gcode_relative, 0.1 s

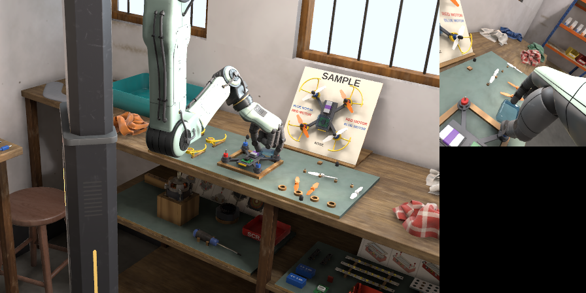R 450 208 105, 14 8 -99, 74 -67 5, 26, tips 19 25 149, 19 86 150, 8 54 76, -14 51 68. Base. Camera -202 -1378 838, 27 88 -40, 96 -27 6

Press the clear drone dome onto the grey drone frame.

G91 G1 X-11.1 Y19.1 Z-3.1 A0.4 B0.2 C-2.4 S10.5
